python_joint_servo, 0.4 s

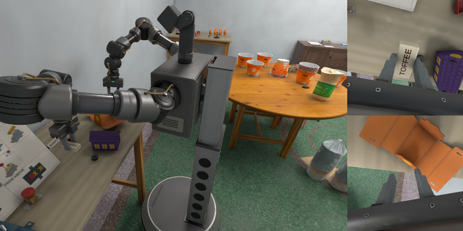R joints 114 16 -117 106 -54 17 64, 502 -77 137, 0 19 -98, 89 45 8, 37. L joints 121 53 -121 126 -75 11 -14, 426 354 138, 0 0 -100, 11 -99 0, 33. Torso joints 675. Base. Camera -178 820 712, 26 -80 -54, -94 -33 4
right.servo_j([1.993, 0.282, -2.036, 1.848, -0.936, 0.303, 1.116])
right.gripper.move(0.037)
left.servo_j([2.110, 0.918, -2.106, 2.198, -1.308, 0.200, -0.245])
left.gripper.move(0.033)
torso.move(0.675)
base.move(0.000, 0.000, 0.000)

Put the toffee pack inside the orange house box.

right.servo_j([1.990, 0.251, -2.042, 1.817, -0.938, 0.317, 1.072])
right.gripper.move(0.034)
left.servo_j([2.094, 0.886, -2.099, 2.184, -1.296, 0.201, -0.251])
left.gripper.move(0.031)
